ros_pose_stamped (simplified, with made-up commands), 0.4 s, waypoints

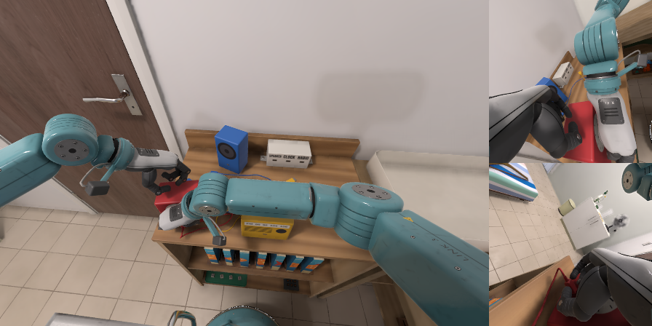R 357 201 26, 27 7 -96, -27 96 0, 10, tips 18 29 106, 18 64 108, 6 43 73. L 402 212 141, -10 -10 -99, -70 72 0, 4, tips 18 -33 106, 18 -61 108, 6 -43 74. Base. Head 6 49. Camera 153 8 542, 66 7 -75, 10 -100 0
right_pose: {position: {x: 0.3569, y: 0.2013, z: 0.0257}, orientation: {x: -0.134, y: 0.981, z: 0.018, w: 0.139}}
right_gripper: {position: 0.0099}
right_thumb: {thumb_x: 0.0179, thumb_y: 0.0290, thumb_z: 0.1063}
right_index: {index_x: 0.0175, index_y: 0.0645, index_z: 0.1077}
right_middle: {middle_x: 0.0064, middle_y: 0.0433, middle_z: 0.0734}
left_pose: {position: {x: 0.4019, y: 0.2116, z: 0.1406}, orientation: {x: 0.376, y: -0.924, z: 0.025, w: 0.066}}
left_gripper: {position: 0.0036}
left_thumb: {thumb_x: 0.0177, thumb_y: -0.0334, thumb_z: 0.1062}
left_index: {index_x: 0.0180, index_y: -0.0607, index_z: 0.1080}
left_middle: {middle_x: 0.0065, middle_y: -0.0434, middle_z: 0.0743}
base: {forward: 0.0000, left: 0.0000, turn_left: 0.000}
head: {pan: 0.099, tilt: 0.851}

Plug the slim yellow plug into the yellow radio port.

right_pose: {position: {x: 0.3544, y: 0.2010, z: 0.0288}, orientation: {x: -0.134, y: 0.981, z: 0.018, w: 0.139}}
right_gripper: {position: 0.0100}
right_thumb: {thumb_x: 0.0184, thumb_y: 0.0291, thumb_z: 0.1064}
right_index: {index_x: 0.0174, index_y: 0.0645, index_z: 0.1076}
right_middle: {middle_x: 0.0064, middle_y: 0.0432, middle_z: 0.0742}
left_pose: {position: {x: 0.4018, y: 0.2116, z: 0.1403}, orientation: {x: 0.376, y: -0.924, z: 0.025, w: 0.066}}
left_gripper: {position: 0.0034}
left_thumb: {thumb_x: 0.0179, thumb_y: -0.0338, thumb_z: 0.1064}
left_index: {index_x: 0.0179, index_y: -0.0606, index_z: 0.1081}
left_middle: {middle_x: 0.0057, middle_y: -0.0436, middle_z: 0.0748}
base: {forward: 0.0001, left: 0.0000, turn_left: 0.000}
head: {pan: 0.097, tilt: 0.850}
